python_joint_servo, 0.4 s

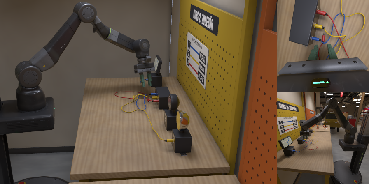R joints -15 54 65 -21 64 102, 694 28 91, 7 -32 -94, -98 -21 0, 30. Torso joints 475. Base. Camera 252 -1690 744, 21 91 -37, 98 -22 1
arm.servo_j([-0.257, 0.940, 1.130, -0.375, 1.113, 1.788])
arm.gripper.move(0.030)
torso.move(0.475)
base.move(0.000, 0.000, 0.000)

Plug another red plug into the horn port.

arm.servo_j([-0.302, 1.008, 1.055, -0.363, 1.196, 1.988])
